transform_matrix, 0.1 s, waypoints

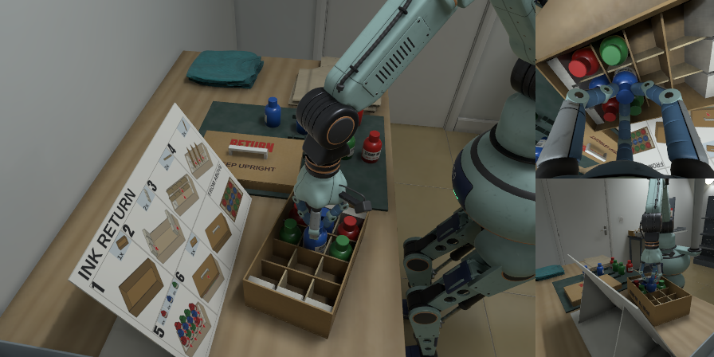R 419 300 110, -1 0 -100, 90 44 -1, 21, tips 0 -18 146, 17 9 146, -16 9 146. Base. Camera 418 824 732, 13 -71 -69, -98 -17 -1
matrix: -0.441 0.898 -0.013 0.419 0.898 0.441 0.003 0.300 0.008 -0.010 -1.000 0.110; gripper: 0.021; thumb: 0.000 -0.018 0.146; index: 0.017 0.009 0.146; middle: -0.016 0.009 0.146
base: 0.000 0.000 0.000

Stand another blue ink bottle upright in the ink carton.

matrix: -0.448 0.894 0.013 0.420 0.894 0.448 -0.006 0.300 -0.011 0.009 -1.000 0.095; gripper: 0.007; thumb: 0.000 -0.012 0.144; index: 0.008 0.005 0.142; middle: -0.008 0.005 0.142
